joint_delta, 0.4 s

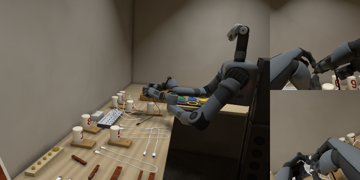R joints 22 34 -39 107 -2 -29 112, 640 -15 198, 37 85 -38, 93 -33 16, 0, tips 18 42 123, 24 51 125, 6 58 125, -13 42 57. L joints 30 29 -56 94 -55 -56 130, 650 4 180, 81 -37 -46, -59 -42 -69, 9, tips 18 -28 108, 25 -63 108, 6 -43 68, -13 -42 60. Torso joints 695. Base. Camera 224 1406 607, 33 -91 -26, -94 -34 3

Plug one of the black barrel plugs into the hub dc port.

R500500498500500500499500t503524489i499485494m500486493r500501499 L489514505526505498489502t499499500i501495502m500500506r500501506 B500500500
